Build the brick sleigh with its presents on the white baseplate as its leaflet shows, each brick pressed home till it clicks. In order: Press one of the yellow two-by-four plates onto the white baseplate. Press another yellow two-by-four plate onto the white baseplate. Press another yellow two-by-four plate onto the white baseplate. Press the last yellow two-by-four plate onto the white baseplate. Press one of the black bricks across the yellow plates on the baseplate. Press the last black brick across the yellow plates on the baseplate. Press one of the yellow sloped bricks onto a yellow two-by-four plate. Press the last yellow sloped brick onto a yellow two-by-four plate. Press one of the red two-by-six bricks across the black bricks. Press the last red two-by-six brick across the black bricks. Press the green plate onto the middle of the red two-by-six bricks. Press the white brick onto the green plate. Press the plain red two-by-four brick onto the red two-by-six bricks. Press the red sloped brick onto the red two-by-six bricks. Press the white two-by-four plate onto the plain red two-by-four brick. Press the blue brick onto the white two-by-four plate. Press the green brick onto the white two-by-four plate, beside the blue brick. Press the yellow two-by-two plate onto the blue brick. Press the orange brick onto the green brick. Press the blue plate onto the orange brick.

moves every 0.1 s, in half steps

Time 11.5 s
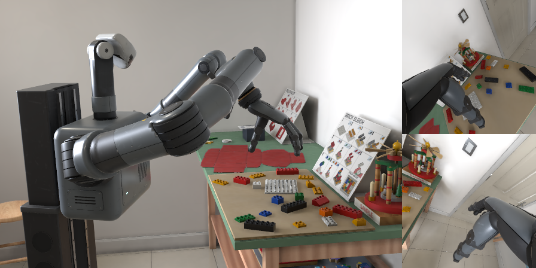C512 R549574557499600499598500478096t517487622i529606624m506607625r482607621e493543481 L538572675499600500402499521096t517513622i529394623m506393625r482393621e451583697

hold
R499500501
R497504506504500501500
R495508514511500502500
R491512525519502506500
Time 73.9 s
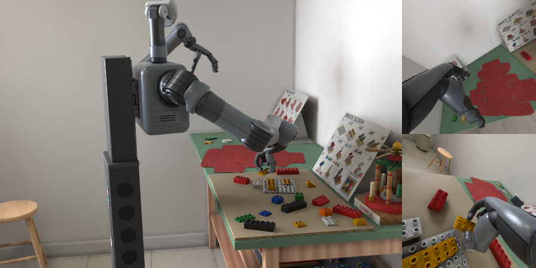C512 R566644736498600503440496580014t517524608i526565609m506544568r487542560e546582639 L503544838499600500404499472096t517513622i529394623m506393625r482393621e416555816

R535500434500462500500
R535500434499462501500
R535500434499462501500
R533502433499462501500
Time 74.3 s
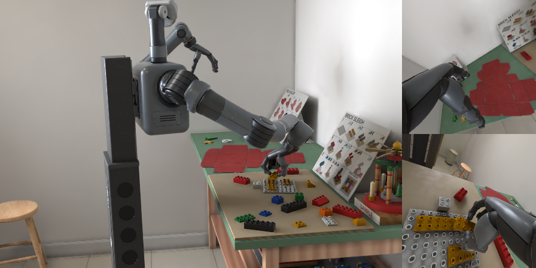C512 R573644722496600503420495560014t517524608i526565609m506544568r487542560e548579638 L503544838499600500404499472096t517513622i529394623m506393625r482393621e416555816

R533502433499462499500e514478505
R531500439499464499500
R525502448497468500500
R522504458497476500500
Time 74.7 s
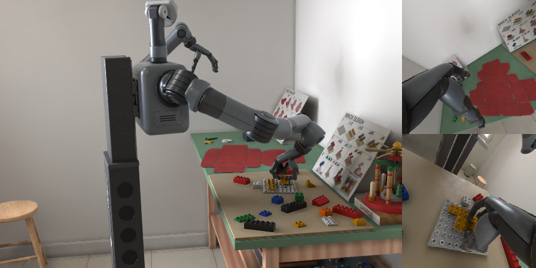C512 R580645708496600501407496536014t517524608i526565609m506544568r487542560e550575639 L503544838499600500404499472096t517513622i529394623m506393625r482393621e416555816

R516510474500484500500
R509516484500490500500
hold
R500504497
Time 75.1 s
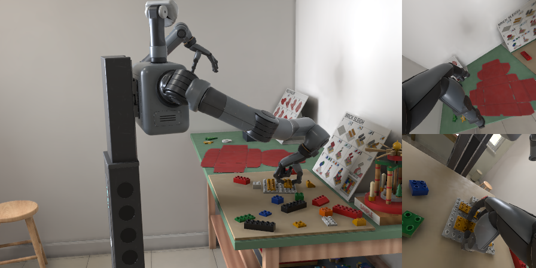C512 R583647704495600501404495528014t517524608i526565609m506544568r487542560e551575641 L504544838499600500404499472096t517513622i529394623m506393625r482393621e416555816

R500500500499500499500
hold
hold
hold
hold
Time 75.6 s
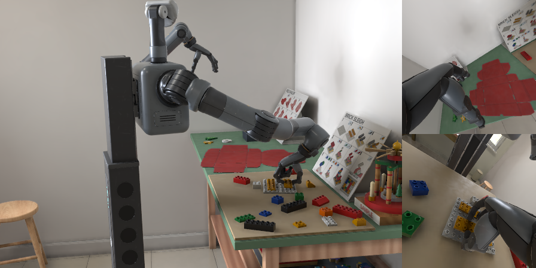C512 R583647704496600500404496528014t517524608i526565609m506544568r487542560e551575641 L503544838499600500404499472096t517513622i529394623m506393625r482393621e416555816

R500504500494498497500
R499508501487498496500
R499508501489498498500
R499508501491498498500
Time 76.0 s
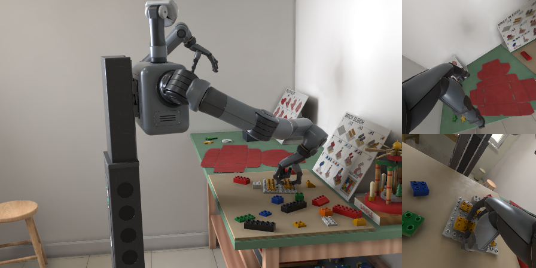C512 R583648704498600494404499527014t517524608i526565609m506544568r487542560e551574644 L503544838499600500404499472096t517513622i529394623m506393625r482393621e416555816

R499508501
R497508503
R497508503
R497506503
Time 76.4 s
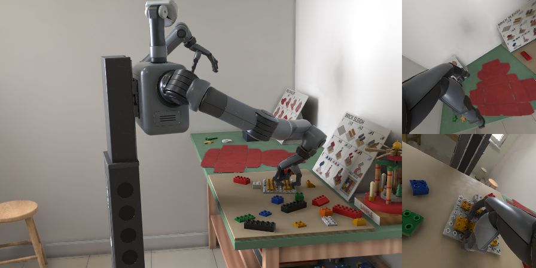C512 R582650704498600492404501526014t517524608i526565609m506544568r487542560e551575645 L503544838499600500404499472096t517513622i529394623m506393625r482393621e416555816

R499506501
R499508501
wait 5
R500504500i500499500
R500500500t499500500i500499500
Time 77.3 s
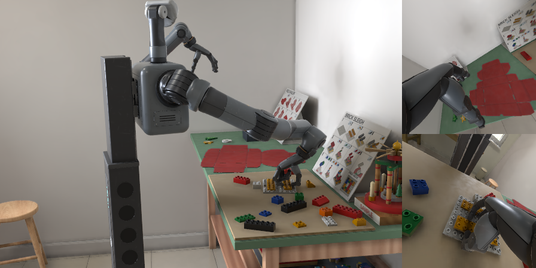C512 R582650704499600492404501526014t517524608i526566609m506544568r487542560e551575645 L503544838499600500404499472096t517513622i529394623m506393625r482393621e416555816

Rt500499500i500501500
Rt500498500i500502500
R500496500t500497500i500503500
R499492499t500503500i499497500m500500507r500499506
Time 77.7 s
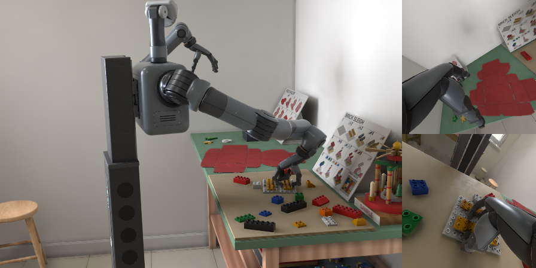C512 R582650704498600492404501526018t517522608i526568609m506544568r487542561e551575645 L503544838499600500404499472096t517513622i529394623m506393625r482393621e416555816

R500488500t500510500i499495500
R500486500t500512500r500499505
R500488500504500498500i499495500
R500492497510500498500t500495499i500499499
